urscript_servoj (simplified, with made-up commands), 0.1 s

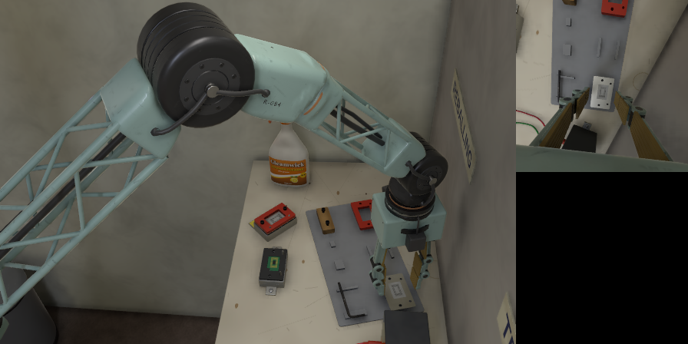R joints -32 52 85 0 43 105, 784 480 51, 0 0 -100, 95 30 0, 66. Torso joints 164. Camera 691 -274 1059, -18 72 -67, 98 16 -9
servoj([-0.5670, 0.9135, 1.4787, 0.0004, 0.7518, 1.8280])
rq_move(159)
set_torso([0.164])

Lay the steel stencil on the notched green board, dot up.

servoj([-0.5671, 0.9169, 1.4789, 0.0001, 0.7483, 1.8285])
